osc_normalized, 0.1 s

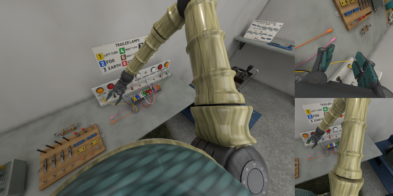R 678 -12 160, 3 62 -79, 63 60 49, 62. Base. Head -26 49. Camera 120 -35 746, 59 -29 -75, -44 -90 0

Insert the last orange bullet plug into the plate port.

[-0.080, 0.031, -0.035, 0.096, 0.118, -0.060, -0.11, 0.000, 0.000, 0.000, 0.000, 0.000]
